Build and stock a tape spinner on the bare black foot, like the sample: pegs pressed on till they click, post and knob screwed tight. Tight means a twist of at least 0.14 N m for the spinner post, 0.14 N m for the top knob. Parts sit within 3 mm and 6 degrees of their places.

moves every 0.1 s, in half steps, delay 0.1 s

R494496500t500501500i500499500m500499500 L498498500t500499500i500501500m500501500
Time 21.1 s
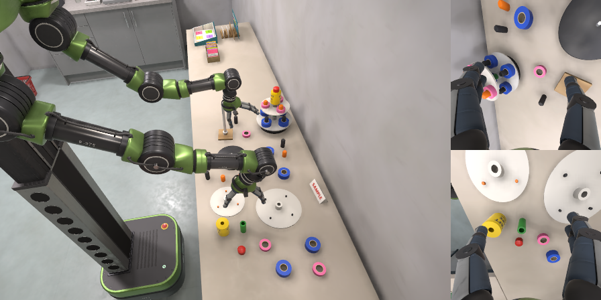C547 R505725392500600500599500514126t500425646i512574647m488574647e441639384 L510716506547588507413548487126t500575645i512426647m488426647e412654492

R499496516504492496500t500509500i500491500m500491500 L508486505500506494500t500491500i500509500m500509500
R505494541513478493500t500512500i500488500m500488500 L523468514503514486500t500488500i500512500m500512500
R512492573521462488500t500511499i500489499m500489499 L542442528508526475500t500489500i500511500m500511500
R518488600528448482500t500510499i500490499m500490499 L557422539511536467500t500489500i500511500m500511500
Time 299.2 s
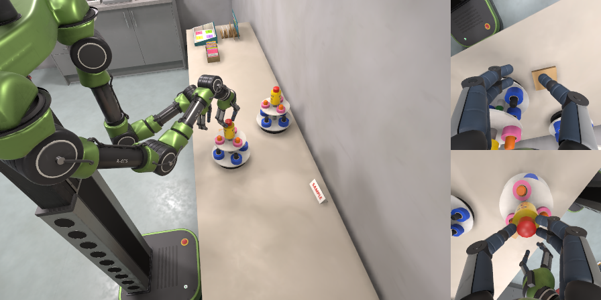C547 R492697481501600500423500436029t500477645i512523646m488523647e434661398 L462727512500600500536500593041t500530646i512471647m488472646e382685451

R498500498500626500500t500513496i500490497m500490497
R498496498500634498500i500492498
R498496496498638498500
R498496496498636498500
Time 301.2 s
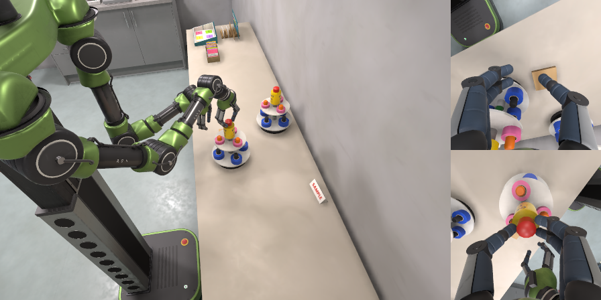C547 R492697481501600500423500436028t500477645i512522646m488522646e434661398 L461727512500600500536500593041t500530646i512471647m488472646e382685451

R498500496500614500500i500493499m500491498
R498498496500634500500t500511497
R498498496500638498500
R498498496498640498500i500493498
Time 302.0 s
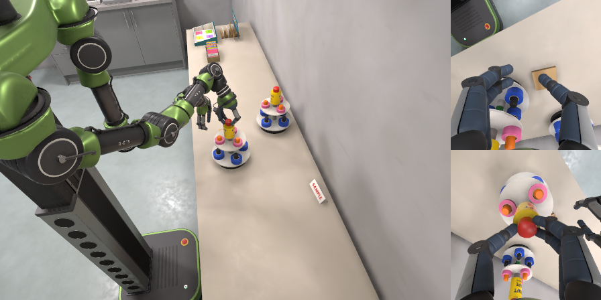C547 R492698481499600501422499563023t500480644i512519646m488520646e438642415 L461727512500600500536500593041t500530646i512471647m488472646e382685451

R498496494498538500500t500499500i500502500m500502500
Rt500498500i500503500m500503500
hold
hold
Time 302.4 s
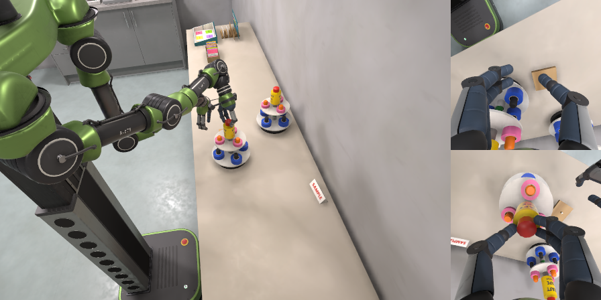C547 R492698481499600500446500584028t500477645i512522646m488522646e442631420 L461727512500600500536500593041t500530646i512471647m488472646e382685451

hold
hold
R498498498500460500500
R498498500500422500500
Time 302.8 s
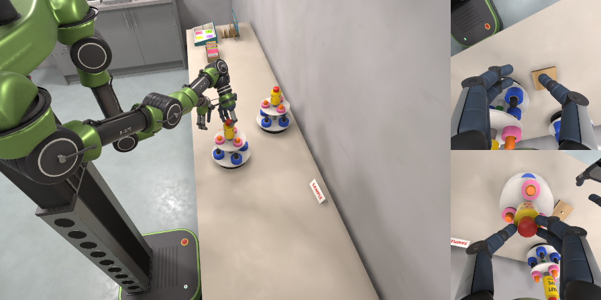C547 R492698480499600500446500584029t500477645i512523646m488523646e442630420 L461727512500600500536500593041t500530646i512471647m488472646e382685451

R496500496500390500500
R496496496500376498500t500499500i500501500m500501500
R496498494500368498500
R498498496500364498500
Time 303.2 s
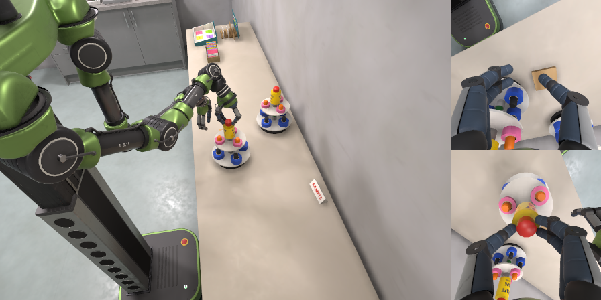C547 R492698481499600499405499532030t500476645i512523646m488524646e436647412 L461727512500600500536500593041t500530646i512471647m488472646e382685451

R500498496502364500500
R500498498502364500500
R500498498502390498500
R500498498502430498500t500505499i500496499m500497499
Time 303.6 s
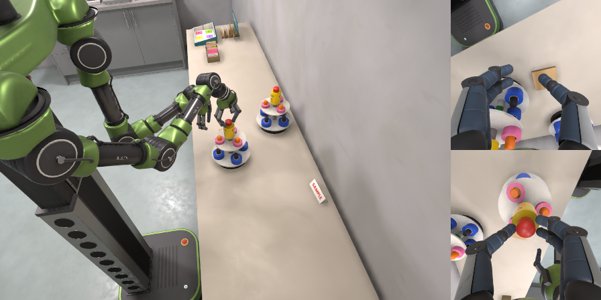C547 R492698481499600499413499451031t500475645i512524646m488524646e434659401 L461727512500600500536500593041t500530646i512471647m488472646e382685451

R498498498500496498500t500510497i500493498m500493498
R498500496500562500500t500512496i500491498m500491498
R496500496500610500500
R496498496500632500500t500510497i500494499m500492499
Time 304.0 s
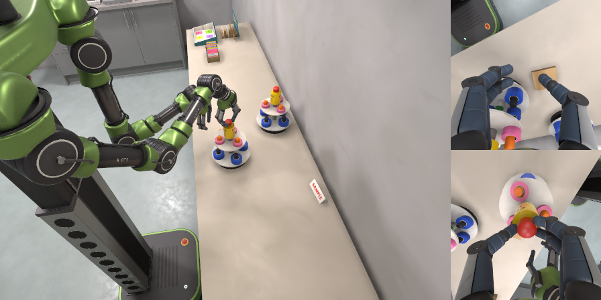C547 R492698481500600499411499454024t500479644i512519645m488521645e434661399 L461727512500600500536500593041t500530646i512471647m488472646e382685451

R498498496500638498500
R498498496498638498500
R498498496498636498500t500510497i500494498m500493498
R498496496498632498500
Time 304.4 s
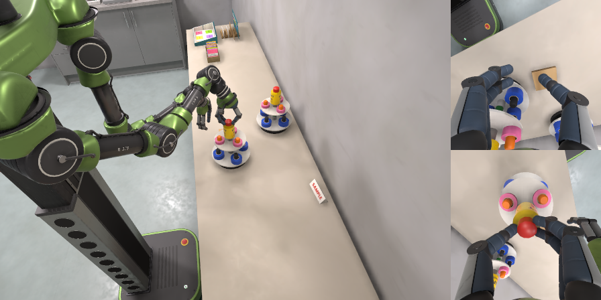C547 R492698481499600500406499535023t500479644i512519645m488520646e435651409 L461727512500600500536500593041t500530646i512471647m488472646e382685451

R498496496498612498500t500505499i500496499m500496499
R498496496498576498500t500501500i500499500m500499500
R498496496498522500500t500499500i500502500m500502500
R498496496498462500500t500498500i500502500m500502500
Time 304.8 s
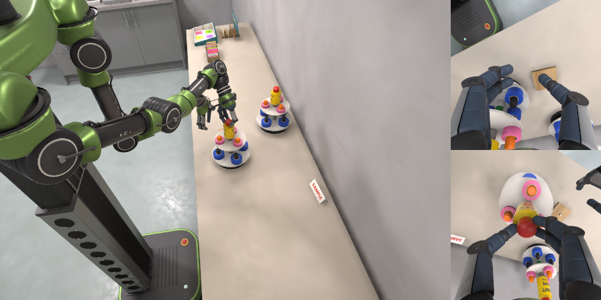C547 R492698481500600500443500582025t500478644i512520646m488521646e441634419 L461727512500600500536500593041t500530646i512471647m488472646e382685451

R498498496500416500500m500502500
R498498496500386500500
R498498496500372498500
R498498496500366498500
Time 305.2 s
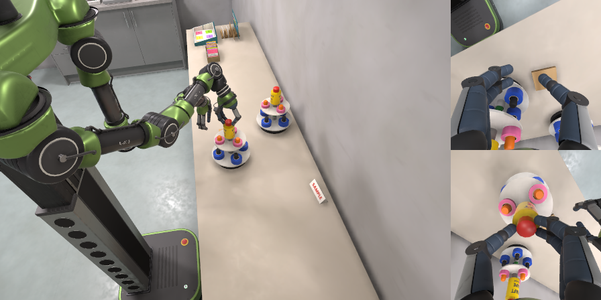C547 R492698481499600500410499543029t500476644i512522646m488522646e437645413 L461727512500600500536500593041t500530646i512471647m488472646e382685451

R498498496500364498500
R498498496500364500500
R498498498502370498500t500498501i500499501m500498501
R500498498502406498500t500502500m500498500
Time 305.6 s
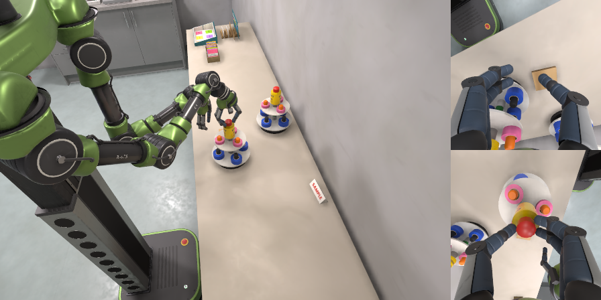C547 R492698481499600499408499461029t500476645i512522646m488523646e433658402 L461727512500600500536500593041t500530646i512471647m488472646e382685451

Rt500507498i500496499m500495498
R498498496500524500500t500513496i500492497m500491497
R498500496500584500500t500509498i500493498m500492498
R498498496500622500500
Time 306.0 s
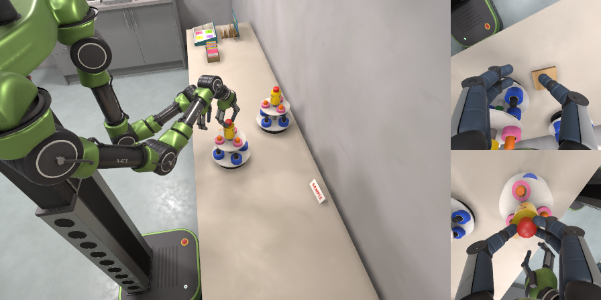C547 R492698481500600499417500445024t500479644i512519645m488520646e434661398 L461727512500600500536500593041t500530646i512471647m488472646e382685451

R498498496500634498500t500509497
R498498496500638498500t500510497i500494498m500492498
R498498496498638498500i500493498
R498498496498634500500
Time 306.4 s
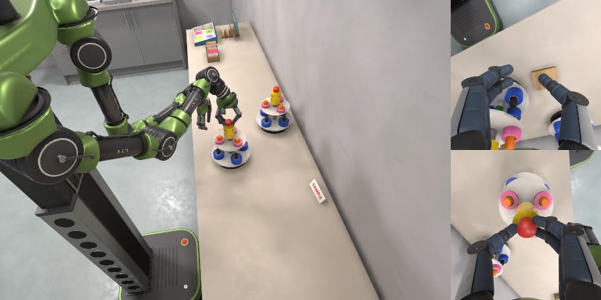C547 R492698481499600500403499524023t500479644i512519646m488520646e434653407 L461727512500600500536500593041t500530646i512471647m488472646e382685451

R498496496498626500500t500508498i500494499m500493498
R498496496500594498500t500503499i500498499m500497499
R498496496500556498500t500499500i500501500m500501500
R498498496500494500500t500498500i500502500m500502500
